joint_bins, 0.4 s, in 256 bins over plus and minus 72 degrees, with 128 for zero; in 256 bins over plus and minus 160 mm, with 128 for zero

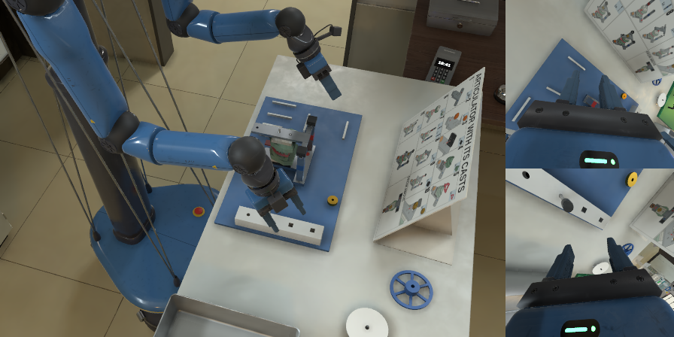R joints 1 8 100 6 -86 42, 562 -199 140, 37 10 -92, 61 72 32, 62. L joints -1 -2 113 -1 -75 -142, 540 209 165, 57 0 -82, 49 -80 34, 38. Torso joints 834. Base. Camera 769 -831 1157, -26 56 -78, 92 39 -2

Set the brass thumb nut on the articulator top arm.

120 139 111 137 129 69 147 131 128 128 130 129 128 103 128 128 128 128
